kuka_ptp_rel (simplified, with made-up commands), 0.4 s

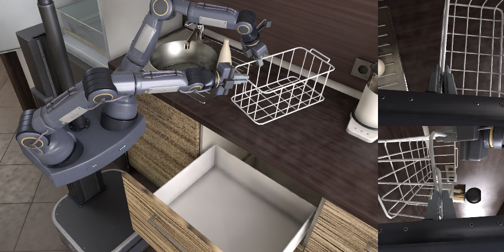R joints -46 67 18 55 0 4 61, 483 446 595, 37 90 -25, 8 24 97, 6. L joints 46 17 19 68 -43 68 49, 434 621 565, 13 42 -90, 95 -30 -1, 4. Torso joints 447. Camera 1069 -481 1318, -51 54 -67, 73 68 0

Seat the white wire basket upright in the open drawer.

R: PTP_REL {A1 5.86, A2 -15.04, A3 -1.03, A4 24.11, A5 1.97, A6 -10.05, A7 0.29}
R: GRIP(0.5)
L: PTP_REL {A1 -7.75, A2 -6.11, A3 1.97, A4 12.54, A5 -2.41, A6 0.39, A7 8.52}
L: GRIP(0.0)
